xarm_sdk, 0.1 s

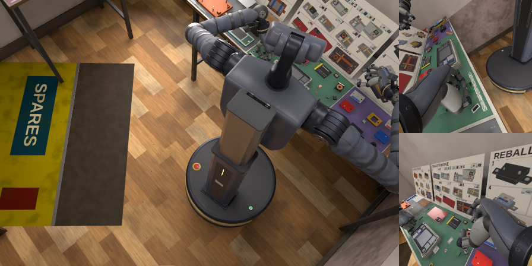R 486 -219 958, -8 79 -61, 99 11 0, 26, tips 16 18 106, 16 76 108, 6 44 75, -10 40 66, -21 39 59. L 413 196 798, -13 2 -99, 17 98 0, 0, tips 18 -35 106, 19 -55 108, 6 -44 69, -10 -41 61, -22 -40 55. Base. Camera -596 -141 2164, 33 22 -92, 62 -79 4
right.set_servo_cartesian([486.0, -219.0, 957.9, 179.9, -52.3, 96.2])
right.set_gripper_position(234)
right.move_thumb(16.4, 18.3, 106.4)
right.move_index(16.2, 75.7, 107.7)
right.move_middle(5.7, 44.0, 74.5)
right.move_ring(-10.1, 39.8, 66.2)
right.move_little(-21.1, 39.4, 59.2)
left.set_servo_cartesian([413.5, 195.5, 798.2, -179.8, -7.8, 169.9])
left.set_gripper_position(0)
left.move_thumb(17.8, -34.8, 105.9)
left.move_index(18.9, -54.8, 107.6)
left.move_middle(6.2, -43.6, 68.5)
left.move_ring(-9.6, -41.0, 61.0)
left.move_little(-21.7, -40.4, 55.4)
base.move(0.0, 0.0, 0.0)

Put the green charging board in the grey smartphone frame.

right.set_servo_cartesian([486.1, -218.9, 957.9, 180.0, -52.3, 96.2])
right.set_gripper_position(235)
right.move_ring(-10.2, 39.9, 65.9)
right.move_little(-20.7, 39.4, 59.2)
left.set_servo_cartesian([413.3, 193.7, 810.1, -179.8, -7.8, 166.9])
left.move_thumb(17.9, -35.6, 105.1)
left.move_index(19.2, -53.8, 106.7)
left.move_middle(6.1, -43.6, 68.9)
left.move_ring(-9.7, -41.1, 60.7)
left.move_little(-21.4, -40.4, 55.4)
